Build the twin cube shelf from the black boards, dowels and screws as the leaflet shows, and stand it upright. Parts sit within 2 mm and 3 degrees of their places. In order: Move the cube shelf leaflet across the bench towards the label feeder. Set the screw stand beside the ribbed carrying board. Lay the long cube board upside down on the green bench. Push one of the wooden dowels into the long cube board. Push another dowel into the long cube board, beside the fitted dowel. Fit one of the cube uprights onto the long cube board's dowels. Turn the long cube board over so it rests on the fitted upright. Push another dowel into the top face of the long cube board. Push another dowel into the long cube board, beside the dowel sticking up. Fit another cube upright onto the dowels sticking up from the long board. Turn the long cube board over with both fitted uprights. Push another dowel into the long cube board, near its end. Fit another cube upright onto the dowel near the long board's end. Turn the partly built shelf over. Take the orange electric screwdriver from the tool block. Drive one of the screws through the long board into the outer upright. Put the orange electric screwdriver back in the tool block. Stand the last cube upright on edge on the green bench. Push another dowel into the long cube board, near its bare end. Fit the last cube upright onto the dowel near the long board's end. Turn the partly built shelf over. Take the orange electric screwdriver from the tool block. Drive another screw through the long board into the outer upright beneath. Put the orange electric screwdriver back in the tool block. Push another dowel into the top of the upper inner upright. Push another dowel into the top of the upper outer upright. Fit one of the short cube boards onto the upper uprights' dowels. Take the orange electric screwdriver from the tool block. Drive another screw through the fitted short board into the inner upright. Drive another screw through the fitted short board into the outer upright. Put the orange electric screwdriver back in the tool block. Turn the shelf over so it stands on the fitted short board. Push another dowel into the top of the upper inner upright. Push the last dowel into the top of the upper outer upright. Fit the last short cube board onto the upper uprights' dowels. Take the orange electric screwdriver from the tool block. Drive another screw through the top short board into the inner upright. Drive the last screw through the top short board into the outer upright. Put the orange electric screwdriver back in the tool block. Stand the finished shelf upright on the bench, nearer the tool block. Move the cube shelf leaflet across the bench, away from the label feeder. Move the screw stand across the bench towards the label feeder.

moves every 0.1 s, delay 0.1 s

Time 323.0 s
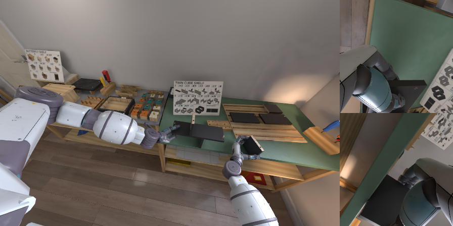C545 R634675341599499515485500599104t521497654i529621655m505621654e595653195 L511660370579500561500400500009t521462654i529433652m505432653e379570327

hold
Rt501521502i500485502m500491500 Lt501472491i500519491m501510495
R500502501t501500500i501500500m500500501 Lt500476492i500516493m501509496
Rt500499500i500501500m500501500 Lt500478493i501514494m501508496
R500501501 Lt501480494i502512495m501507496
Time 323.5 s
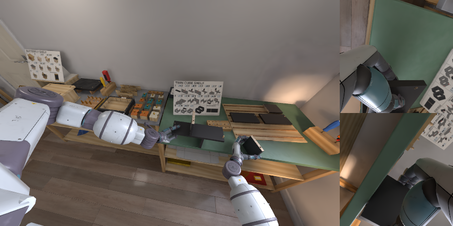C545 R634675342599499515485500599107t521495653i529622655m505622655e595653195 L511660370579500561500400500009t521462654i528433652m505432653e379570327

R499500501t501501501i500501501m500501500 Lt501481495i501511496m501507497
Rt501501501m500501500 Lt500482495i500510496m501506497
R500499501t501497500i500504500m500506500 Lt500483495
Rt501494498i501506498m501507500 Li500510496
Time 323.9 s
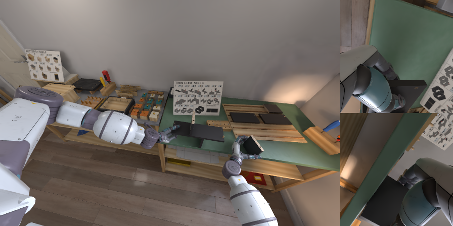C545 R633675342599500515485501599112t521493654i529625655m505623655e595653195 L511660370579500561500400500010t521462654i530432653m506432653e378570327

Rt501493498i501506498 Li500509496
Ri501504499 Lm500506497
R498500500t500498500i500503499 Lt500484496
R496499499i500501500
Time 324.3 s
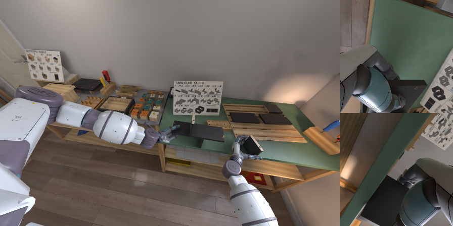C545 R633675342599500515485501599119t522486652i530630654m506630655e595653196 L511660370579500561500400500010t522462654i530432653m506432653e378570327

R492498499t500501500
R488497498
R484496498
R484495497
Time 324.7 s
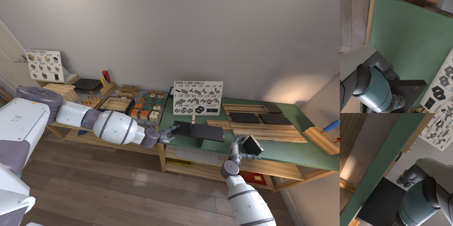C545 R629674341599500515485501599119t522486652i530628654m506630655e594654195 L511660370579500561500400500010t522462654i530432653m505432653e378570327

R488496498
R492498499
R496499500
hold
